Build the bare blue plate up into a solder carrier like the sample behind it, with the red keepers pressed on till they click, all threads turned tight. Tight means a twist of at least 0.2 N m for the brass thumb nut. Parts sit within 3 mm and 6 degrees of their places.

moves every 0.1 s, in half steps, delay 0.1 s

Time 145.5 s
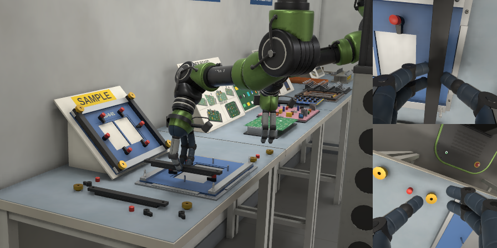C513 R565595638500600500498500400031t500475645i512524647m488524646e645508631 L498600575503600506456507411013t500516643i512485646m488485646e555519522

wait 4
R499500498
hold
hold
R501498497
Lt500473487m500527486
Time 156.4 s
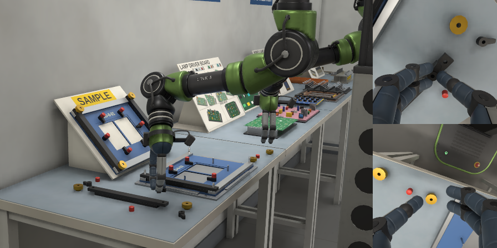C513 R565595638500600500498500400031t500475645i512524647m488524646e644508631 L486603544495600502524503403004t500511646i512489647m488490647e557519524

L554490596524400514500
L551494595526398504500
L548498593524398494500
L544500590523396488500
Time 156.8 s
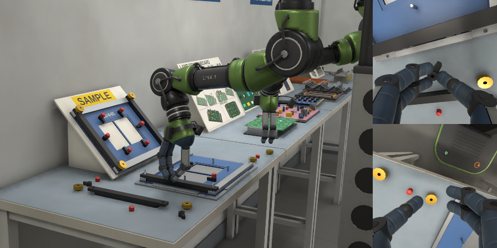C513 R565595638500600500498500400031t500475645i512524647m488524646e644508631 L493601560485599508571516432004t500511646i512489647m488490647e558519522

L538502580513402481500
L530504568502412475500
L523504551494428472500
L516502537489444474500
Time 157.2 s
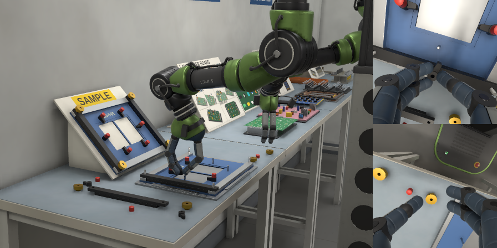C513 R565595638500600500498500400031t500475645i512524647m488524646e644508631 L499602572490599506597511478004t500511646i512489647m488490647e555519524

L511502524489462481500
L506500513495478489500
hold
hold
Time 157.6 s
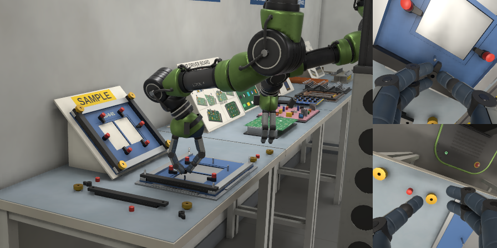C513 R565595638500600500498500400031t500475645i512524647m488524646e644508631 L501602576500600500600500499004t500511646i512489647m488490647e550519528

hold
hold
L501500502
L501500506
L500500511
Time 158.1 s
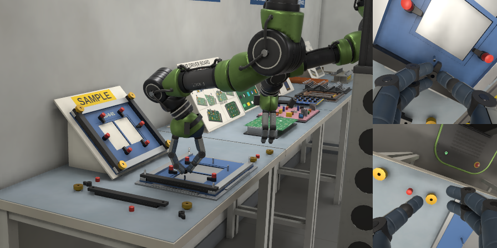C513 R565595638500600500498500400031t500475645i512524647m488524646e644508631 L501602576500600500600500499004t500511646i512489647m488490647e550519528

L500500515
L502502514
L502504514500502500500i500505498
L502506510
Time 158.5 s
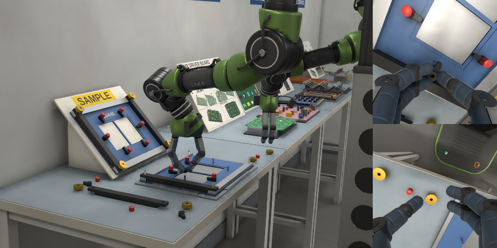C513 R565595638500600500498500400031t500475645i512524647m488524646e644508631 L501603579500600500600500499004t500511646i512489647m488490647e548519529

L501508508
L500510504
L501512502
L500514500
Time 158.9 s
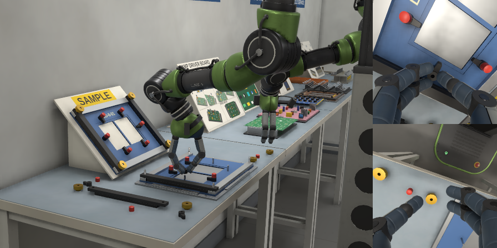C513 R565595638500600500498500400031t500475645i512524647m488524646e644508631 L501604580500600500600500499004t500511646i512489647m488490647e547519530

L502514499
L502514499
L502514499
L500516500
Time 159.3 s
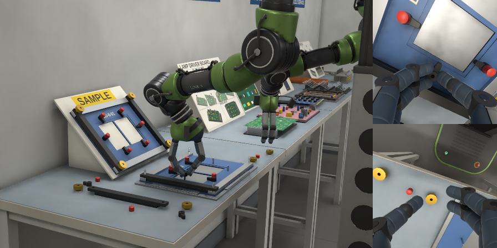C513 R565595638500600500498500400031t500475645i512524647m488524646e644508631 L501606580500600500600500499004t500511646i512490647m488490647e547519530

L500514500
L500514500
L500514500
L500512500
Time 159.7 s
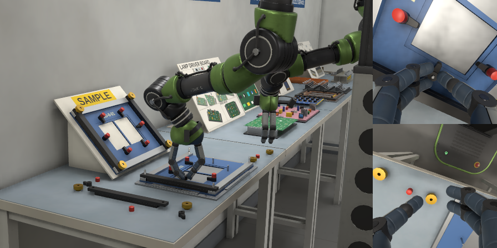C513 R565595638500600500498500400031t500475645i512524647m488524646e644508631 L501609580500600500600500499004t500511646i512490647m488490647e546519531

hold
hold
L500500500
hold
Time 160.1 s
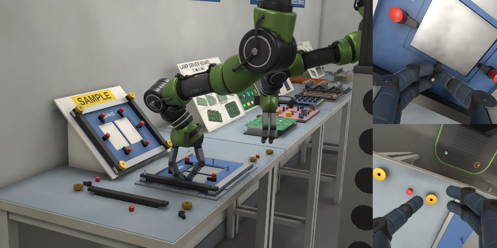C513 R565595638500600500498500400031t500475645i512524647m488524646e644508631 L501610580500600500600500499004t500511646i512490647m488490647e545519531

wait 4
Lt500497499i500503499m500503499
Lt500499500i500501500m500501500
L500498500t500501500i500499500m500499500
Lt500503500i500497500m500497500
Lt500504500i500496500m500496500
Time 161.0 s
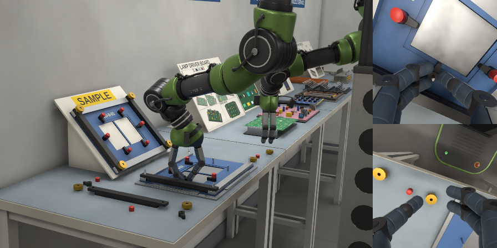C513 R565595638500600500498500400031t500475645i512524647m488524646e644508631 L501610580500600500600500499006t500513646i512489647m488489647e545519531

Lt500505500i500494500m500494500
Lt500507500i500493500m500492500
hold
Lm500496500
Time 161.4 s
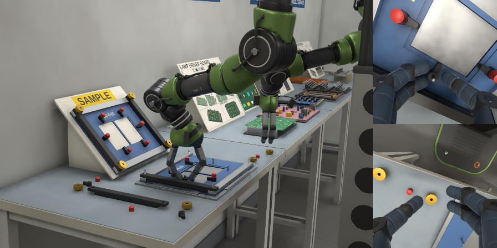C513 R565595638500600500498500400031t500475645i512524647m488524646e644508631 L501610580500600500600500499019t500519646i512483647m488483647e545519531

hold
L502496499
L502486499
L499472498501500502500
L497452493505498506500
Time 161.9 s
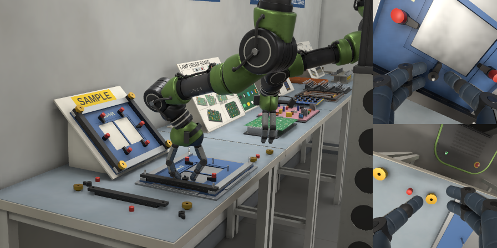C513 R565595638500600500498500400031t500475645i512524647m488524646e644508631 L501609580500600500600500499024t500521646i512481647m488480647e546519531

L486436482509490509500
L459428461508464507500
L429430440506438504500
L403450421501420497500
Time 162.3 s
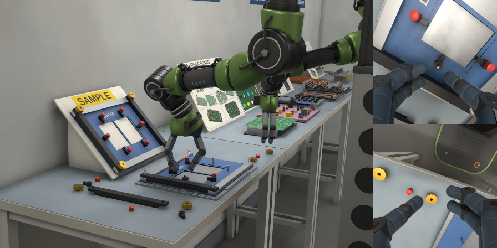C513 R565595638500600500498500400031t500475645i512524647m488524646e644508631 L499600578496600504600504505024t500521646i512481647m488480647e550519527

L391474408497412493500
L383498405494408492500
L386516406494408492500
L395530413498410495500
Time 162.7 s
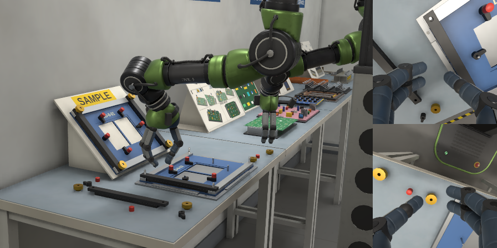C513 R565595638500600500498500400031t500475645i512524647m488524646e644508631 L482594565498600502587501549024t500521646i512481647m488480647e548519528

L412538425499418498500
L435538443498432501500
L457532462498450501500
L478520479498470501500
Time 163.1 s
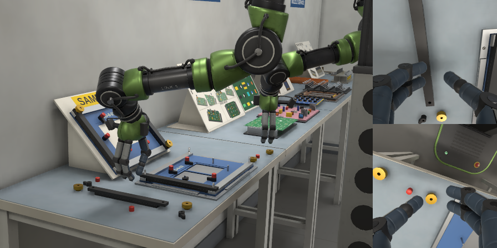C513 R565595638500600500498500400031t500475645i512524647m488524646e644508631 L467600552500600501555499583024t500521646i512481647m488480647e539518528

L490510491
hold
hold
hold
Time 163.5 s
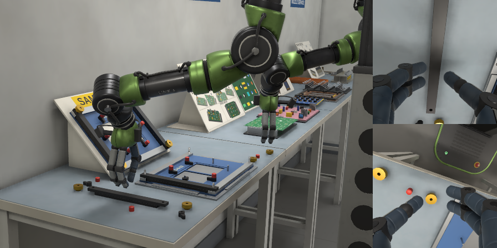C513 R565595638500600500498500400031t500475645i512524647m488524646e644508631 L464603550500600500544500590024t500521646i512481647m488480647e537518527

L504508498i500499500
L504518498501500502500t500504500i500495500m500496500
L504530500
L503538501
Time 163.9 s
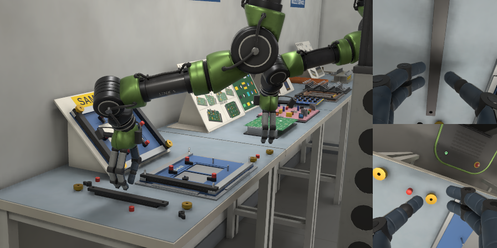C513 R565595638500600500498500400031t500475645i512524647m488524646e644508631 L464604550500600500544500590027t500523646i512478647m488478647e537518527

L503538501i500499500
L502534499
L502526499
L500520500
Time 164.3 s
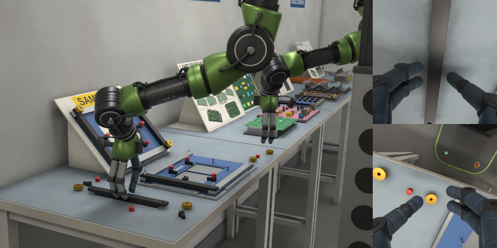C513 R565595638500600500498500400031t500475645i512524647m488524646e644508631 L464610550500600500544500590032t500525646i512476647m488476647e535518528

hold
hold
hold
hold
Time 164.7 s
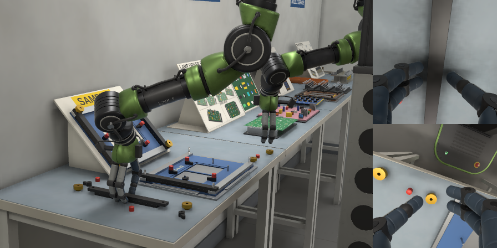C513 R565595638500600500498500400031t500475645i512524647m488524646e644508631 L464613550500600500544500590032t500525646i512476647m488476647e533517528

Lt500494500i500505500m500506500
hold
Lt500494500i500505500m500506500
Lt500494500i500506500m500507500
Lt500494500i500506500m500506500
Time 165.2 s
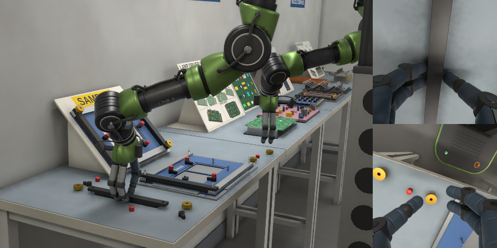C513 R565595638500600500498500400031t500475645i512524647m488524646e644508631 L464613550499600500544500590020t500519646i512481647m488482647e533517528

Lt500496499i500506499m500502499
Lt500492497i500505498m500507497
L502500499t500480490i500514494m500517493
Lt500470482i500523489m500525488
Lt500468481i500525488m500527487
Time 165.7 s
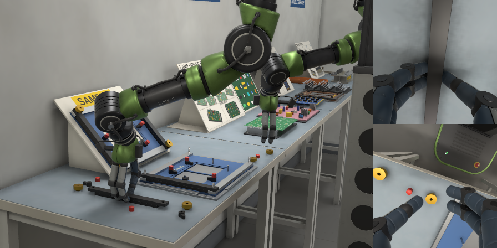C513 R565595638500600500498500400031t500475645i512524647m488524646e644508631 L464613550499600500544500590015t500516646i512484647m488484647e533517528

L502496499t500470482i500526487m500528486
L502484499t500471483
L505470502
L518448520
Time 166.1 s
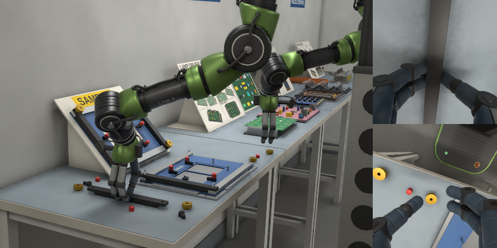C513 R565595638500600500498500400031t500475645i512524647m488524646e644508631 L464612550499600500543500590013t500514644i512484647m488484647e533517528

L535430544
L559426574498500501500
L579434598
L593448616498500501500
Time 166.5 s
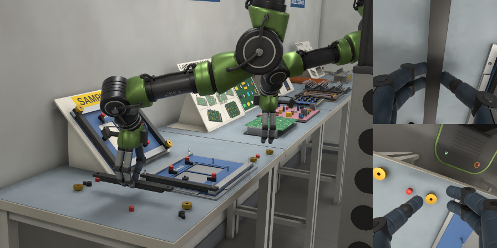C513 R565595638500600500498500400031t500475645i512524647m488524646e644508631 L468603556499600500543501590013t500514644i512484647m488484647e542519528

L599460624498500501500
L603472627498500501500
L601480628
L601488628500500500500
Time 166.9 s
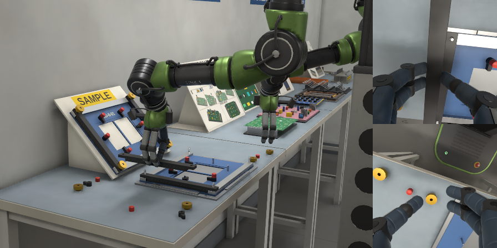C513 R565595638500600500498500400031t500475645i512524647m488524646e644508631 L483596575498600497544503590013t500514644i512484647m488484647e553519526

L601492628500500500500
L604498629500502500500
L602504630
L603510632500502500500
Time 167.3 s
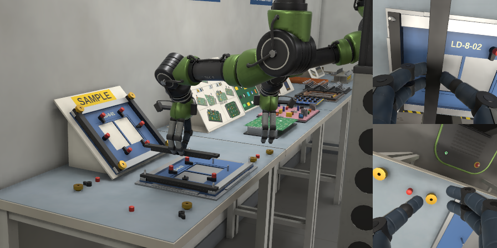C513 R565595638500600500498500400031t500475645i512524647m488524646e644508631 L499594596498600496544505590013t500514644i512484647m488484647e554519524

L602516630498500501500
L594520622
L585524607
L569524585500500500500t500472484i500527487
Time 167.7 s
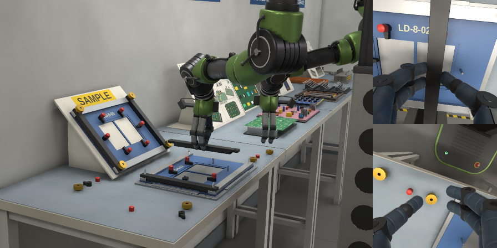C513 R565595638500600500498500400031t500475645i512524647m488524646e644508631 L515596617497600494544507589013t500514644i512484647m488484647e549519531

L553522564
L531514539
L515508519
hold
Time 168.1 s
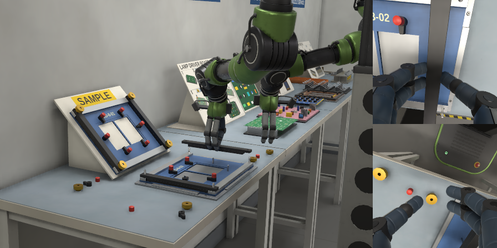C513 R565595638500600500498500400031t500475645i512524647m488524646e644508631 L525600629497600493544508589013t500514644i512484647m488484647e547518539

hold
hold
hold
L502498504
L503498507
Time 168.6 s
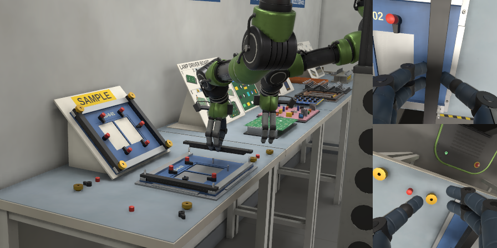C513 R565595638500600500498500400031t500475645i512524647m488524646e644508631 L526601630497600494544507589013t500514644i512484647m488484647e547518540

L505498511498502501500
L506500513
L508502512
L508502512
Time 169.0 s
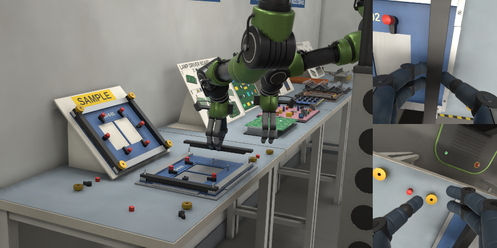C513 R565595638500600500498500400031t500475645i512524647m488524646e644508631 L526601631497600493545508589013t500514644i512484647m488484647e547518542

L505502511
L504504509
L502508504
L503510501
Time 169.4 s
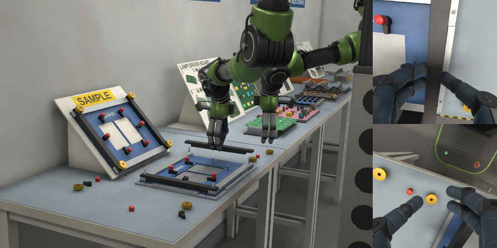C513 R565595638500600500498500400031t500475645i512524647m488524646e644508631 L527601634497600493545508589013t500514644i512484647m488484647e546517544

L502512499
L501514497t500472485i500527486m500529486
L499514498
L499514498
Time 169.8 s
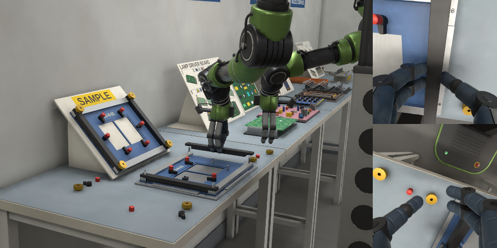C513 R565595638500600500498500400031t500475645i512524647m488524646e644508631 L527604634497600493545508589013t500514644i512484647m488484647e546517545

L501514497
L502512499
L502512499
L502512499
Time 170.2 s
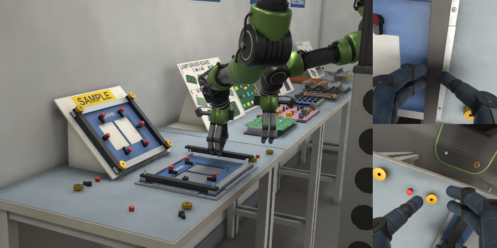C513 R565595638500600500498500400031t500475645i512524647m488524646e644508631 L527606634497600493545508589013t500514644i512484646m488484647e546517546

L501514497
L499514498
L499514498
L499512498
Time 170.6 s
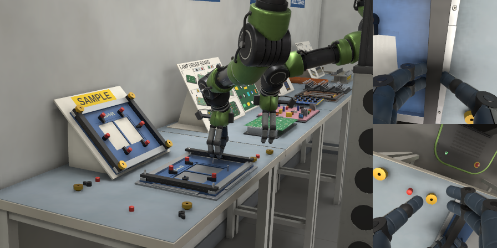C513 R565595638500600500498500400031t500475645i512524647m488524646e644508631 L527609634497600493545508589013t500514644i512484646m488484647e545517547

L501510497
hold
hold
hold
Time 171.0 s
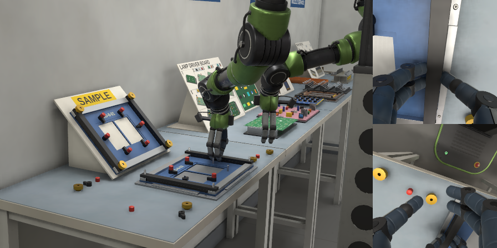C513 R565595638500600500498500400031t500475645i512524647m488524646e644508631 L527610634496600493545508589013t500514644i512484646m488484647e545516548

L499498498
hold
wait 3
Lt500473486i500528485m500529485
hold
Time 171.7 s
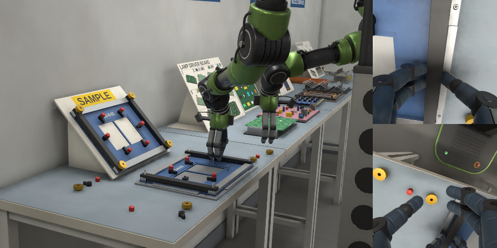C513 R565595638500600500498500400031t500475645i512524647m488524646e644508631 L527610634497600493545508589013t500514644i512484646m488484647e545517548

hold
Lt500477489i500522489m500524489
L502500499t500491497i500509497m500509497
L502502499t500501500i500499500m500499500
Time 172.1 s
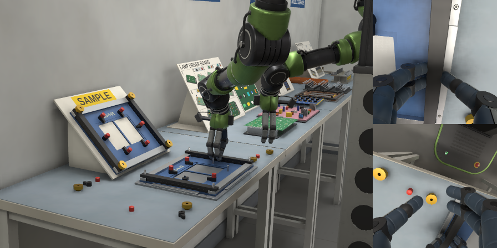C513 R565595638500600500498500400031t500475645i512524647m488524646e644508631 L527610634497600493545508589014t500515645i512484646m488484647e545517548

Lt500502500i500498500m500498500
Lt500503500i500497500m500497500
Lt500504500i500497500m500497500
Lt500509501i500493500m500493500
Lt500511501i500495500m500495500
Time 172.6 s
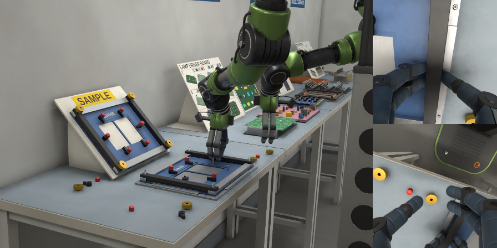C513 R565595638500600500498500400031t500475645i512524647m488524646e644508631 L527610634497600493545508589020t500517644i512480647m488480647e545517548

L501502497t500512501m500497499
Lt500507501
R499500498 Lt500501500
R492506501 L502488499t500498500
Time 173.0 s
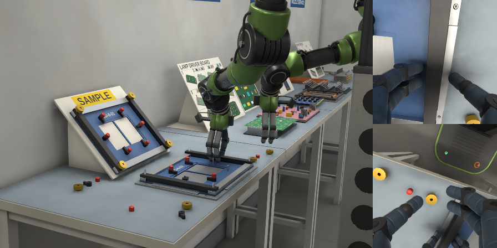C513 R565595638500600500498500400031t500475645i512524647m488524646e644508631 L527610634497600493545508589036t500528645i512475647m488476647e545517548

R483514506 L499476498t500497500
R469526509 L496450495
R457536512 L488426488
R457536512 L465406472501492502500
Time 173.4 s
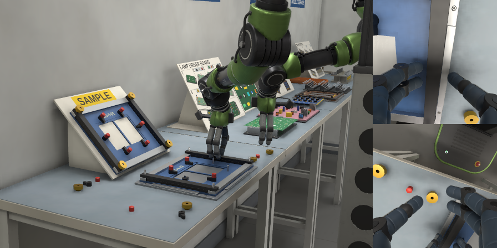C513 R563597639500600499498499400031t500475645i512524647m488524646e642510629 L527607634497600493545508589033t500526645i512475647m488476646e545517546

R464530512 L440398454501484502500
R475518509 L415408437501476502500
L399424425503472501500
L386442415503470501500
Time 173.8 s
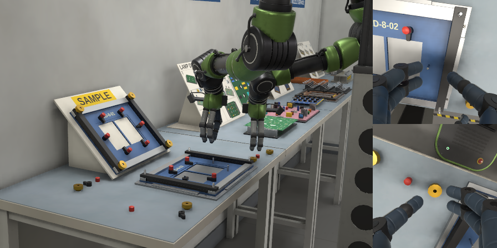C513 R556602641500600499497499400031t500475645i512524647m488524646e635513626 L519592628496600494539507592033t500526645i512475647m488476646e547518538

L379456411503470501500
L374470409503470501500
L374480409501472502500
L373490408501472502500
